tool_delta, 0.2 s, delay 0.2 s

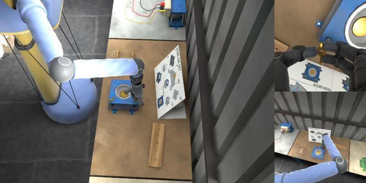R -9 1678 1001, 1 100 -1, -39 2 92, 9, tips 0 -17 159, 15 13 160, -15 15 160. Base. Camera 1811, -1 84 54, 100 1 0

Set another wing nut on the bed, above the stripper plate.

R493520514499500492491t500503498i500496498m500496498 B500500500
